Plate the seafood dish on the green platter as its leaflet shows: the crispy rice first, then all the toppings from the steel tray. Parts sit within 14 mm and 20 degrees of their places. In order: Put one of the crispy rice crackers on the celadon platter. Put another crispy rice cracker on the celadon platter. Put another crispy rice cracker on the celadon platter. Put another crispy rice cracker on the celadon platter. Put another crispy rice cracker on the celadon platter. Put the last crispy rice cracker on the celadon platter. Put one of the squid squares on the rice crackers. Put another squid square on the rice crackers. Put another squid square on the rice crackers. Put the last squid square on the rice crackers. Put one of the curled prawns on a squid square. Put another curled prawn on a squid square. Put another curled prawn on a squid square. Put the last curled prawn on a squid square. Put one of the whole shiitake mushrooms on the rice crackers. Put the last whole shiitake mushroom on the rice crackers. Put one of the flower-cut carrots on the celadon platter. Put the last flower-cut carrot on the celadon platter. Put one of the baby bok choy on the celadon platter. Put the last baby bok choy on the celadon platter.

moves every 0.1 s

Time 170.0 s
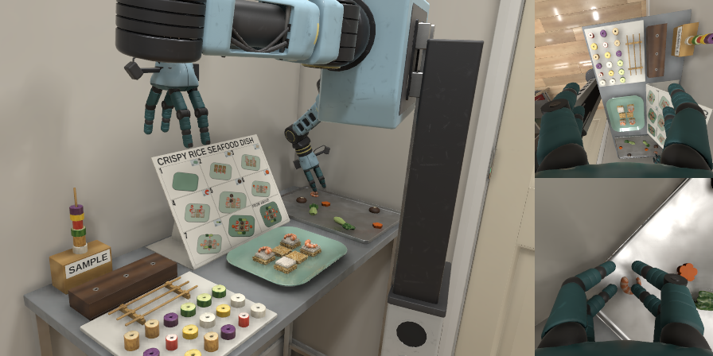C517 R551627642542591504510499401020t519482631i519518631m481518631r481482631e551533581 L459540447500600500430500571112t519566631i519434631m481434631r481566631e472492372

hold
hold
R501499501500495500500e516498506
R503500502501492500500e525496509
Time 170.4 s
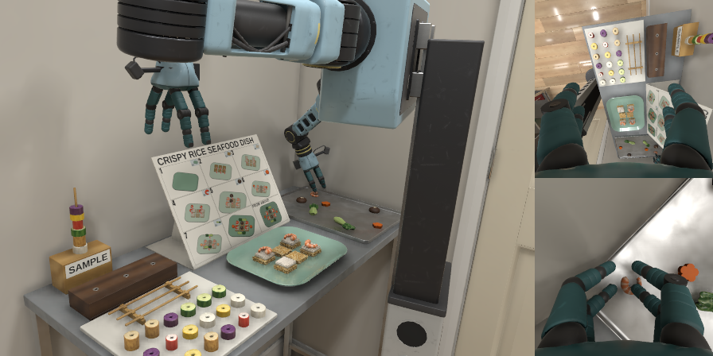C517 R551627642542591505512500401020t519482631i519518631m481518631r481482631e552533582 L459540447500600500430500571112t519566631i519434631m481434631r481566631e472492372

R504503502501492500500
R503506499
R501505498
R500503498
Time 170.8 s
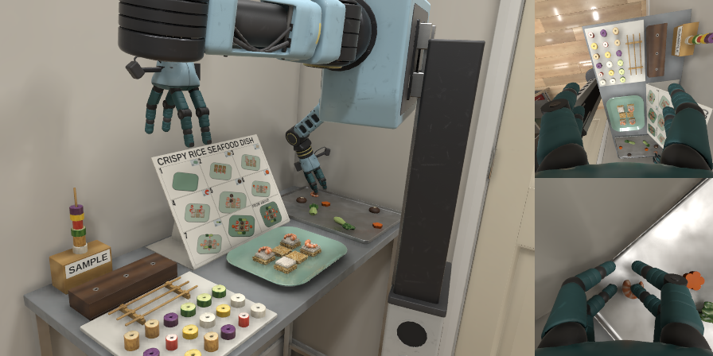C517 R552628643542591508519500402020t519482631i519518631m481518631r481482631e554533582 L459540447500600500430500571112t519566631i519434631m481434631r481566631e472492372

hold
hold
hold
hold
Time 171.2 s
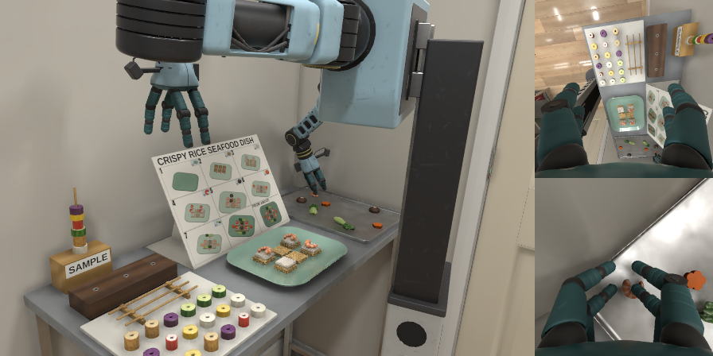C517 R552629643542591508519500402020t519482631i519518631m481518631r481482631e552534581 L459540447500600500430500571112t519566631i519434631m481434631r481566631e472492372

hold
R501499498
R501500497499500500500
R502500497
